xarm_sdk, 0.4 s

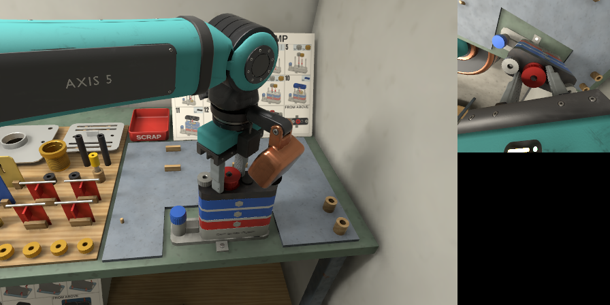R 620 -73 148, 0 0 -100, 100 5 0, 46. Camera 337 -333 512, 57 53 -63, 71 -70 5
arm.set_servo_cartesian([620.4, -73.3, 148.1, 179.8, 0.0, 92.9])
arm.set_gripper_position(358)

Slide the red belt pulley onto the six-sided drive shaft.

arm.set_servo_cartesian([620.5, -73.6, 161.3, 179.9, 0.4, 92.9])
arm.set_gripper_position(404)
